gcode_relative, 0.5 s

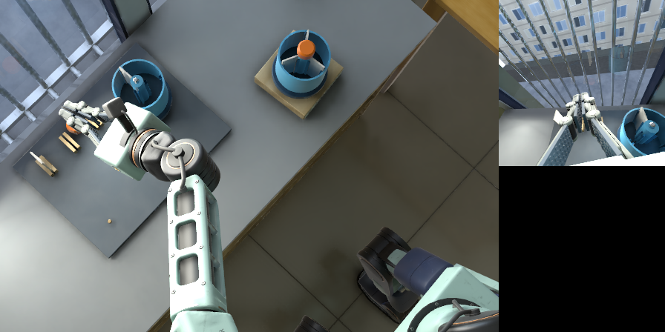R 723 114 966, 82 16 -55, 19 -98 0, 2. Base. Camera 339 153 2144, 9 -14 -99, -75 -66 2

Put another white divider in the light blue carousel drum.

G91 G1 X-22.0 Y-83.4 Z75.5 A0.1 B0.0 C18.5 S0.0
